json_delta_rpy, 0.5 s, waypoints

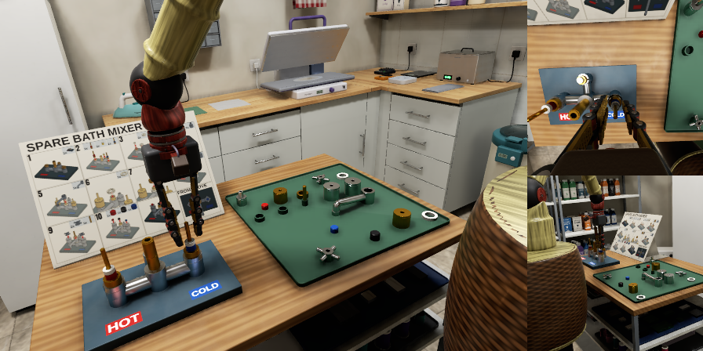R 545 387 122, 0 0 -100, -8 -100 0, 30. Base. Camera -20 533 486, 78 -46 -42, -54 -84 -7

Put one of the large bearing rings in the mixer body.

{"arm": {"position": {"x": 13.5, "y": -56.1, "z": 65.2}, "grip": 0.36}, "base": {"forward": 0.1, "left": 0.1, "turn_left": 0.0}}
